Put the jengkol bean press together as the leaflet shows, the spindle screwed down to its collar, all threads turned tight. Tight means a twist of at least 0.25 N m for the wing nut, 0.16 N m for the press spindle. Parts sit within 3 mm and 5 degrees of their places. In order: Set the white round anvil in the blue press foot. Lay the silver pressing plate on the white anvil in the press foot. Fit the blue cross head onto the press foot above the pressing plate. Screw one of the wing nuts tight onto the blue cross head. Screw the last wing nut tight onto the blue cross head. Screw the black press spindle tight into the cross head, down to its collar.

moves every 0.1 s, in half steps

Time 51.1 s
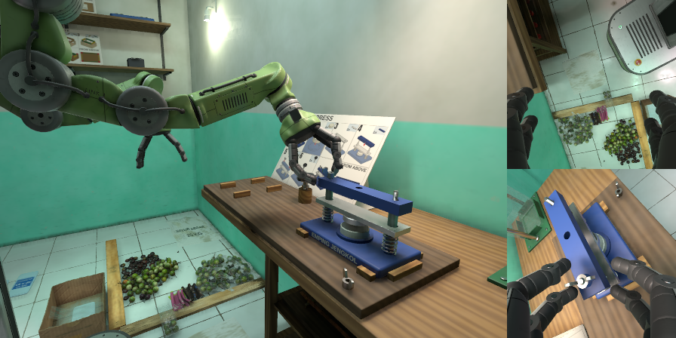C513 R540536398543578455412548499045t519469647i518530647m482530647r482475646e442502398 L422547483513599491403511480126t518574647i518426647m482426647r482574647e346507458

R484498450r500494502
R463498459r500494501
R449498476
R447498500
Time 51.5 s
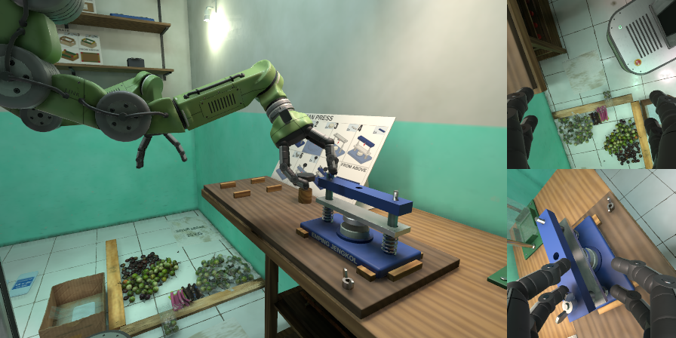C513 R534536392544578455413549499045t519469647i518530647m482530647r482464648e435505394 L422547483513599491403511480126t518574647i518426647m482426647r482574647e346507458

R459498525r500505499
R483500543r500507499
R506500550r500508499
R529500542r500507499
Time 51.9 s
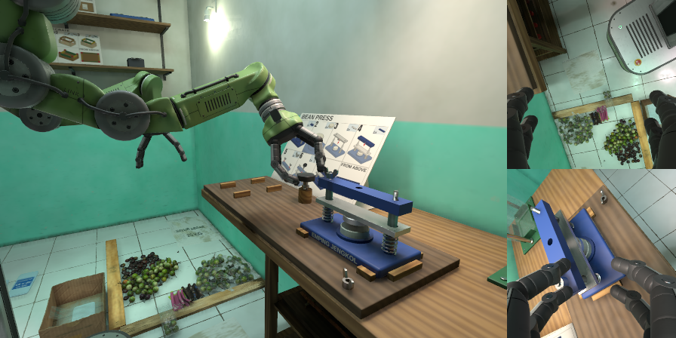C513 R530536400544578455413549500045t519469647i518530647m482530647r482471646e434505395 L422547483513599491403511480126t518574647i518426647m482426647r482574647e347507458

R547500527
R549498500
R539498475r500497501
R518498459r500495502
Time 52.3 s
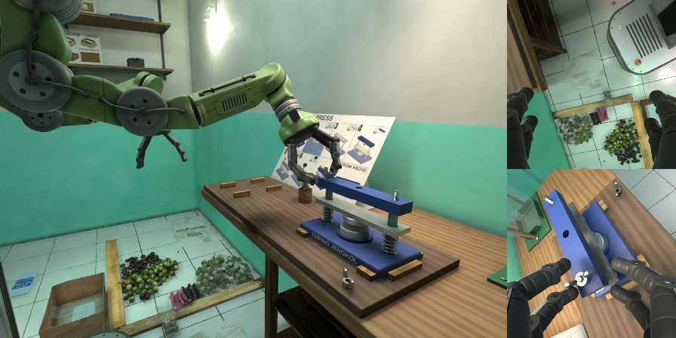C513 R539536399543578455412548499045t519469647i518530647m482530647r482476645e442503398 L422547483513599491403511480126t518574647i518426647m482426647r482574647e346507458

R494498450r500493502
R468498455r500492502
R452498467r500494501
R448500492
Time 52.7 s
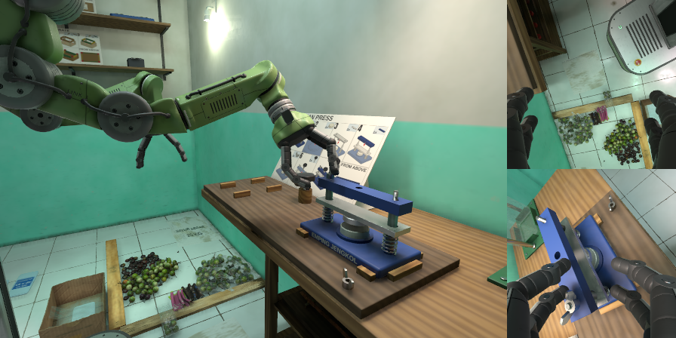C513 R533536391544578455413549499045t519469647i518530647m482530647r482463648e436505394 L422547483513599491403511480126t518574647i518426647m482426647r482574647e346507458

R454498516r500503499
R474498537r500507499
R496500549r500508498
R522500547r500509498
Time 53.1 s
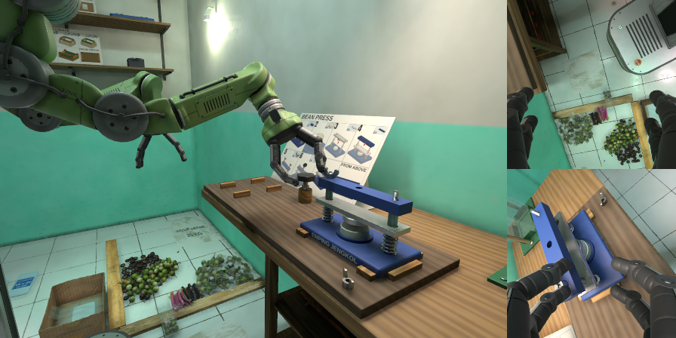C513 R529536399544578455413549500045t519469647i518530647m482530647r482468647e434505395 L422546483513599491403511480126t518574647i518426647m482426647r482574647e347506458

R540502536
R548500510r500502500
R546498486
R526498463r500496501
